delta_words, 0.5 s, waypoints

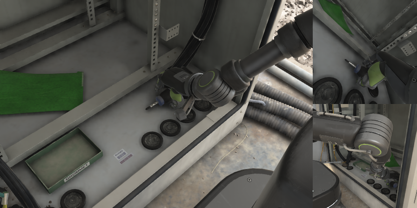R 53 674 640, -13 96 23, -58 -27 77, 48, tips 16 18 113, 26 79 114, 7 83 114, -12 46 64, -26 44 58. Camera 807, 3 74 67, 100 -4 0

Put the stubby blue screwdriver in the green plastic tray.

R down 4 tipaway 0 close 19t500511500i500488499m500489500r500500500l500500500
